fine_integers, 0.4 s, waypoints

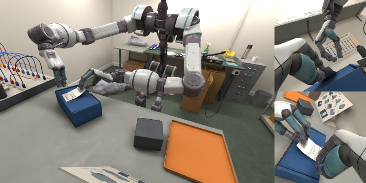R 829 -196 148, 1 1 -100, 31 95 1, 8, tips 22 43 153, 29 72 155, 6 72 154. L 760 -115 127, 84 -19 -50, -49 12 -86, 0, tips 21 -50 153, 30 -66 154, 5 -67 155. Base. Camera 1118 454 491, -74 -44 -51, -55 83 9
82891,-19615,14825,4965,30971,103,817,2167,4326,15308,2936,7185,15508,586,7182,15443,75956,-11485,12655,-14194,17953,-10259,0,2131,-4993,15257,2994,-6642,15364,534,-6653,15466,0,0,0

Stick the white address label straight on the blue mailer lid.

83751,-14886,13314,4954,30944,110,822,2145,4242,15317,2940,7197,15455,582,7201,15436,75768,-11449,12202,-14205,17958,-10252,59,2153,-5746,15005,2949,-6127,15186,555,-6420,15356,16,8,0
